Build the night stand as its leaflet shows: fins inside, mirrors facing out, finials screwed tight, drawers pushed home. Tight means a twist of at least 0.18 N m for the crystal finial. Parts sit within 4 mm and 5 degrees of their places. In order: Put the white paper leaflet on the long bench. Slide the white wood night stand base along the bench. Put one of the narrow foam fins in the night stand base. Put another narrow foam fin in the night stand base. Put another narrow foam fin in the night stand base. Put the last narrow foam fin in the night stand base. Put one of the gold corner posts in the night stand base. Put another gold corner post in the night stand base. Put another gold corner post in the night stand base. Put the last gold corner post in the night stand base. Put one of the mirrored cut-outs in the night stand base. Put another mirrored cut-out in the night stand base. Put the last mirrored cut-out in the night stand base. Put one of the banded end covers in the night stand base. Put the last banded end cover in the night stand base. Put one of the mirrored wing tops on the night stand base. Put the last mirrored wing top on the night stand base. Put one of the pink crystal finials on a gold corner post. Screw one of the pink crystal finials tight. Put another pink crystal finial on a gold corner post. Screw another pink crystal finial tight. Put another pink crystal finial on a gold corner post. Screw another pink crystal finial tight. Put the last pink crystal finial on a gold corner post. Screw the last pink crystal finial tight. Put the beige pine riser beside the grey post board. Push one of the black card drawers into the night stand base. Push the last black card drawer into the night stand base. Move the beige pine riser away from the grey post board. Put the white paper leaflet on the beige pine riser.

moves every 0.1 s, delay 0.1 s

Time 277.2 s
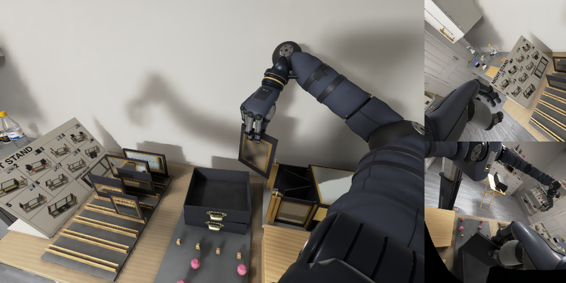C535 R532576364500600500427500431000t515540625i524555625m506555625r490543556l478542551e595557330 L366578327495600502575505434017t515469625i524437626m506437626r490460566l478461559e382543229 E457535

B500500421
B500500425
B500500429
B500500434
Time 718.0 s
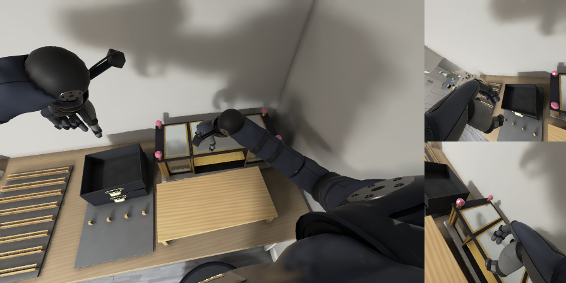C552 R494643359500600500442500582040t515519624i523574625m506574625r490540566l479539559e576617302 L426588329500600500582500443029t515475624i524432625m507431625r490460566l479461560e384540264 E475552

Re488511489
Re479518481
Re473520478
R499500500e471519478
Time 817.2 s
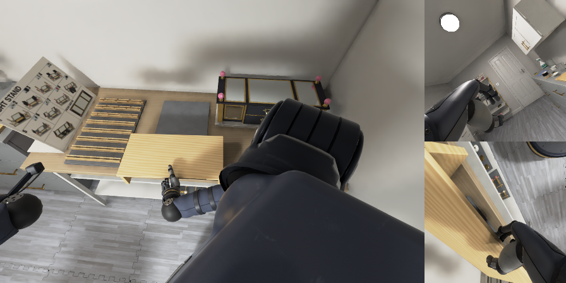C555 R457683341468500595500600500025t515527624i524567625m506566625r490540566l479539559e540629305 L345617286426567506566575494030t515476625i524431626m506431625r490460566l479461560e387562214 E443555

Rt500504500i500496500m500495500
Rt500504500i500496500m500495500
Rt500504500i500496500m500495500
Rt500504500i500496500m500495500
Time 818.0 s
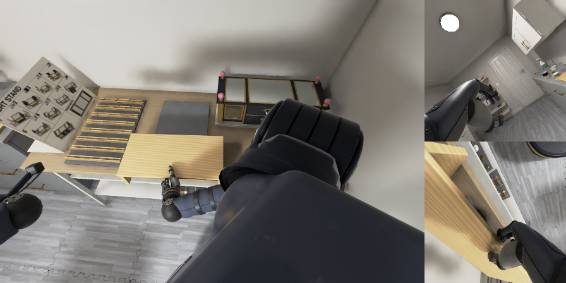C555 R457683341469500595500600500008t515535625i524557626m506557626r490540566l479539559e540629305 L345617286426567506566575494030t515476625i524431626m506431625r490460566l479461560e387562214 E443555

Rt501513496i499495498m499492497r500500499l500500499
Rt502525490i497490495m499486494r500500497l501501498
Rt504533485i497485493m499483491l501500497
Rr500500497l501501497
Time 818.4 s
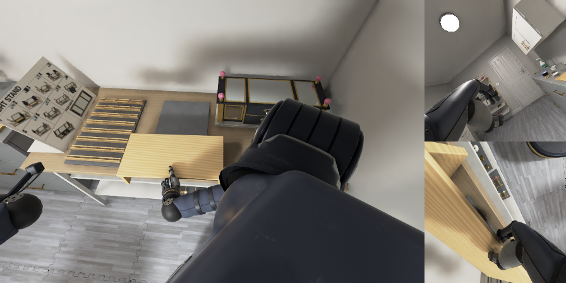C555 R457683341469500595500600500005t515536624i523556625m506556625r490540564l479539558e540629305 L345617286426567506566575494030t515476625i524431626m506431625r490460566l479461560e387562214 E443555

Rt504531486r500500497
Rr500500497l500500498
Rt504531485r500500497l500500498
hold
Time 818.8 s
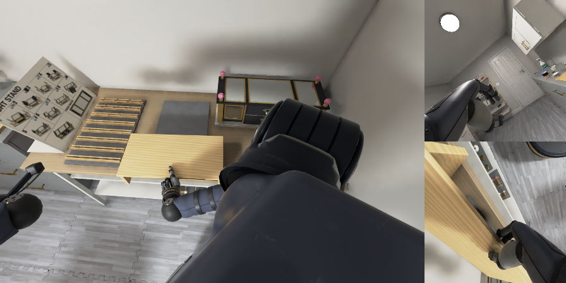C555 R457683341469500595500600500004t515536624i525555625m503555625r490540560l479540555e540629305 L345617286426567506566575494030t515476625i524431626m506431625r490460566l479461560e387562214 E443555

R500499500501500500500r500501497l500501498
R500497500505500502500
R500492499509500503500
R500482492513500505500m502483491r499501499l500501499
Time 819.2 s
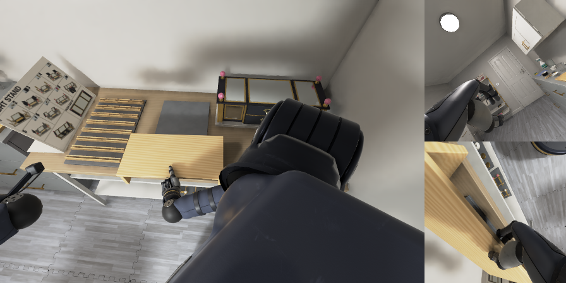C555 R457682341469495595498600505004t515537624i525556625m503556625r491541557l479541552e540629304 L345617286426567506566575494030t515476625i524431626m506431625r490460566l479461560e387562214 E443555

R501474485515500505500
R506466479511500504500
R515462479506500502500t500532485m497484492r500501499l500501499
R534475485
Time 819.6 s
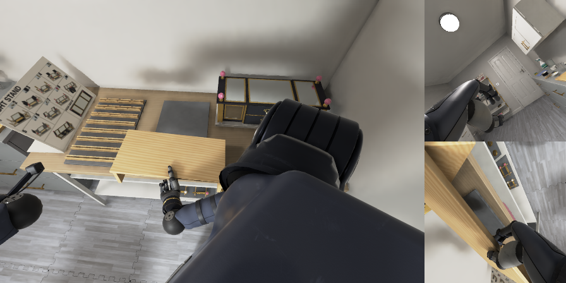C555 R460668333469479593493598520006t519536624i525557625m509555625r490542557l478542551e545629302 L345618286426567506566574494030t515476625i524431626m506431625r490460566l479461560e388562214 E443555

R552490493
R561498497i495484493m496486493r500501499
R562499497
R561499496
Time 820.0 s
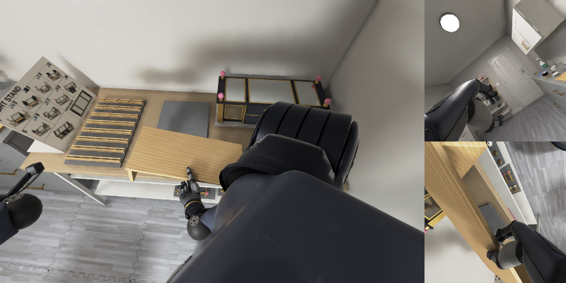C555 R484666330469479593493598519006t517536624i523557625m507555625r490543556l478542551e564621304 L345617286426567506566575494030t515476625i524431626m506431625r490460566l479461560e387562214 E443555

R560499496e537473510
R560499496502501500500e533472511
R561499496t499531485m498486492e530471509
R561499496e527471508
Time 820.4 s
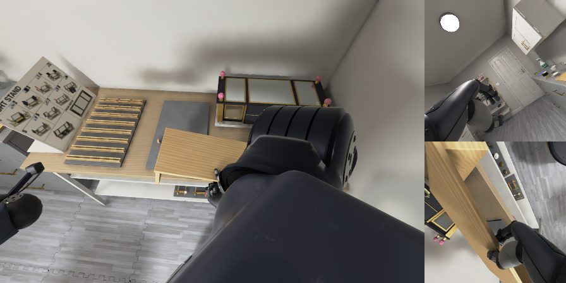C555 R510666329469479593493598520005t517536624i522558625m504554625r490543555l478542551e580608309 L345617286426567506566575494030t515476625i524431626m506431625r490460566l479461560e387562214 E443555

R561499496
R561498496t498531485m504486492
R560498496
R559499496
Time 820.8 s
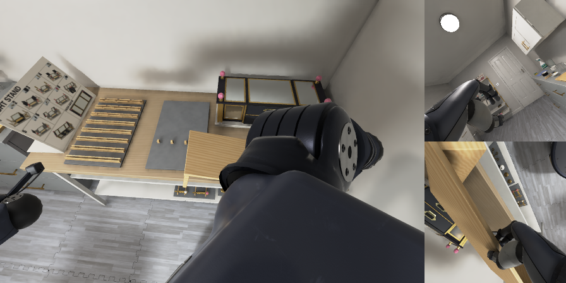C555 R533666327469479593493598520005t517536624i522558625m504554625r490543555l478542551e587598312 L345617286426567506566575494030t515476625i524431626m506431625r490460566l479461560e387562214 E443555

R556500498t496531485m500486493
R540503510
R521506525
R507509536
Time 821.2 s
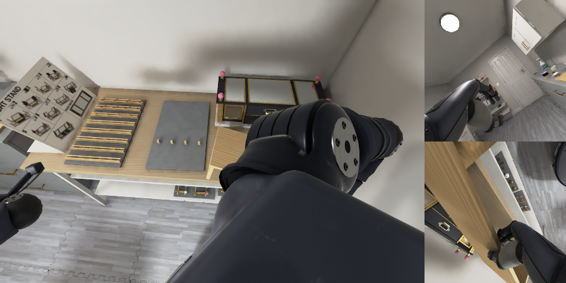C555 R553668332470479593493598520005t516536624i522557625m504554625r490543555l478542551e591588316 L345617286426567506566575494030t515476625i524431626m506431625r490460566l479461560e387562214 E443555

R502510541
R501510542t497531485m501485491
R501510539
R501508531
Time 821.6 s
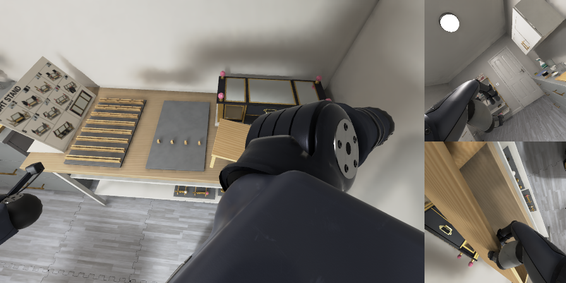C555 R555672347470478593493598520006t516536624i523557625m508556626r490543555l478542551e590587321 L345617286426567506566574494030t515476625i524431626m506431625r490460566l479461560e387562214 E443555

R501505522i498485494m496485492
R500501511
R499499504
hold
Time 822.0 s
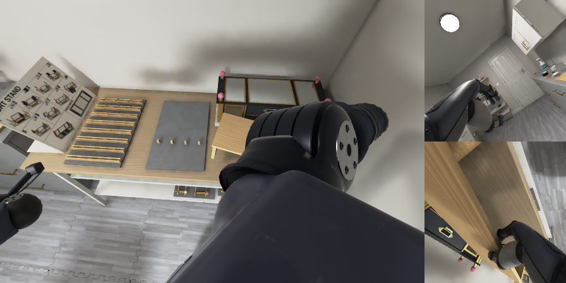C555 R555674355470479593493598520006t515536624i524557625m510556626r490543555l478542551e588587324 L345617286426567506566575494030t515476625i524431626m506431625r490460566l479461560e387562214 E443555

hold
R500498499i497486494m495484491
R500498499502500500500
R500500501503498499500
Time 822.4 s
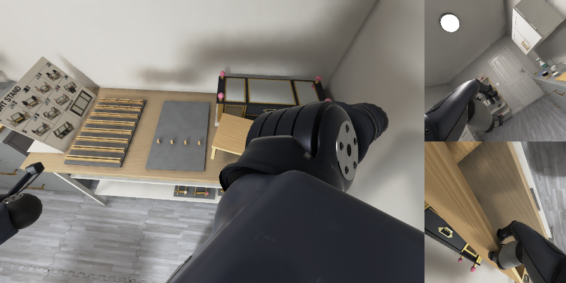C555 R555674355470479593493598520006t514536624i523557625m508557626r490543555l478542551e588587324 L345617286426567506566575494030t515476625i524431626m506431625r490460566l479461560e387562214 E443555

R501505503505494497500
R502509506506490495500t500531485m497483491
R503511508507487493500
R502511508506488494500
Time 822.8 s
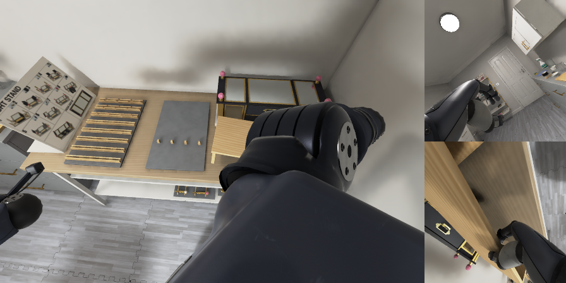C555 R555678357456475586496597526006t515536624i523557625m509556626r490543555l478542551e587590322 L345617286426567506566575494030t515476625i524431626m506431625r490460566l479461560e387562214 E443555

R502510505503492495500
R501508502500496496500
R500507500498499496500
R499505499498501498500i498487495m496482490
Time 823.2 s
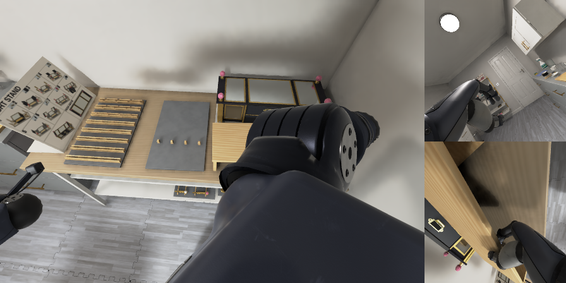C555 R555683359448479583500597525006t515536624i523557625m509556626r490543555l478542551e585592322 L345617286426567506566575494030t515476625i524431626m506431625r490460566l479461560e387562214 E443555

R499502499499501499500
hold
hold
R500502499499500500500t499524490i499490497m502487494
Rt499509497i500497499m501496498
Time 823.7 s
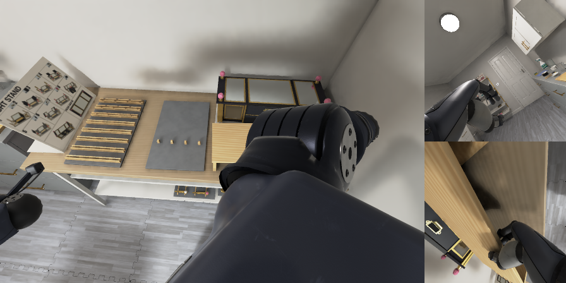C555 R555683359449480583501597524005t514536624i523557625m503554624r490543555l478542551e585592323 L345617286426567506566575494030t515476625i524431626m506431625r490460566l479461560e387562214 E443555

Rt500500499i500501500m500501500
Rt500499500i500503500m499503500
Rt500498500i500504500m499504500
R500500499t499498499i500505500m499505500
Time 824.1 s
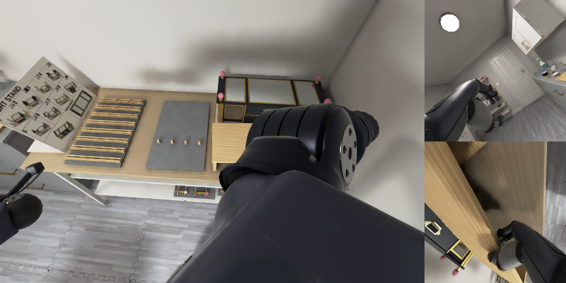C555 R555684359449481584501597523010t515532625i523558625m503556625r490543555l478542551e586592323 L345617286426567506566575494030t515476625i524431626m506431625r490460566l479461560e387562214 E443555

Rt500491499i500511500m500512500r500498504l501498503
Rt500490499i500508500m502511500r500499503l501497504
Rt500494500r500498507l500499504
Rt500499501m503503501r500499504l500499502
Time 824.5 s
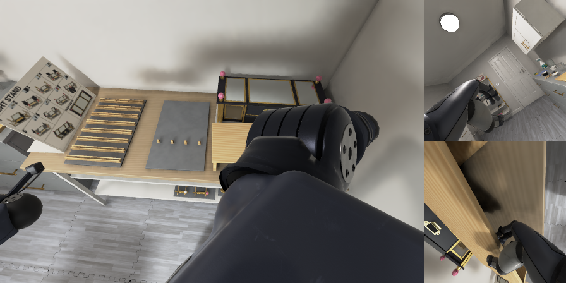C555 R555684359449481584501597523030t515523624i523568625m504568625r490541559l479540554e586592323 L345617286426567506566575494030t515476625i524431626m506431625r490460566l479461560e387562214 E443555

Rl500500502
R502499497496500498500i501501500r500500502
R504499492492501496500t500501500r500500502l500500502
R508499486491501495500r500500502
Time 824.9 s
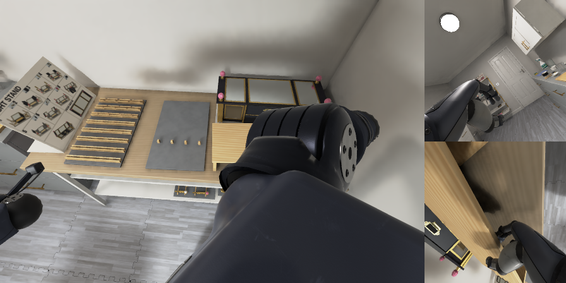C555 R555684358449483584502598521031t515524625i523569625m506569626r490540563l478540556e586591323 L345617286426567506566575494030t515476625i524431626m506431625r490460566l479461560e387562214 E443555

R511499480492501495500r500500502l500500502
R514500475495501497500r500500502
R516501473
R514501476500500500500l501500501
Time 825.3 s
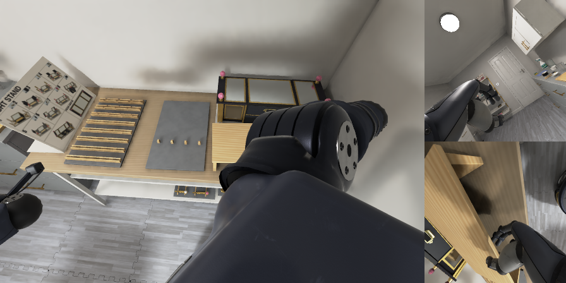C555 R561684349449496586509599510031t515524625i524569625m506569626r490540566l478540559e589587323 L345617286426567506566575494030t515476625i524431626m506431625r490460566l479461560e387562214 E443555

R511500482l501499501
R506500491
R502500497
hold
